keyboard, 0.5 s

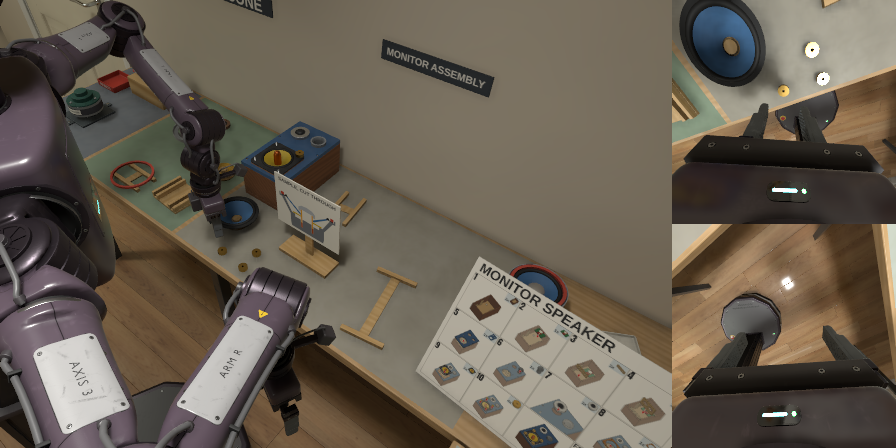R -84 787 361, 0 100 0, 45 0 -89, 110. L -286 870 842, 0 100 0, 44 0 -90, 44. Base. Camera 979, 1 71 70, 100 -2 0

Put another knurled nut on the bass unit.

L> f42
